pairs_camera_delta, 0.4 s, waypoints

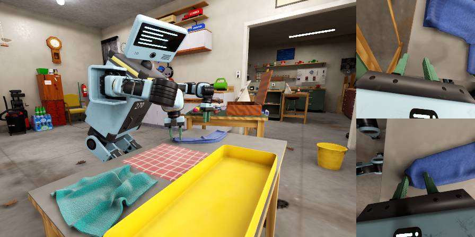R -11 111 972, 10 98 17, 99 -8 -9, 40. L 197 14 1183, -3 100 10, -58 6 -81, 39. Base. Camera 302, -2 -98 -18

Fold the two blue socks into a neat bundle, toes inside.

R: position x=+0 y=+2 z=+0 grip=+1 | L: position x=+0 y=+0 z=+0 | base forward=+1 left=+0 turn_left=+0.0
